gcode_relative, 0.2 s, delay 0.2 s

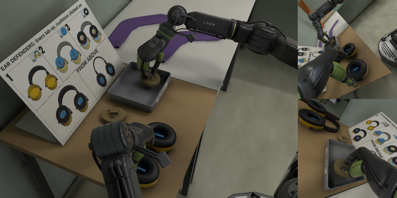R 631 -26 60, 1 9 -100, 26 96 9, 3, tips 15 37 124, 21 56 125, 4 56 125, -12 51 121, -28 53 109. L 411 286 108, 2 1 -100, -26 97 1, 96, tips 15 8 124, 21 -102 126, 4 -103 125, -13 -103 122, -28 -99 105. Camera 135 601 760, 43 -54 -72, -78 -63 1

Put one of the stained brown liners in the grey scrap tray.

T1 G91 G1 X-0.1 Y0.3 Z-2.0 A0.0 B0.0 C0.0 S0.0
T2 G91 G1 X-0.3 Y-0.1 Z0.2 A0.0 B0.0 C0.0 S95.4
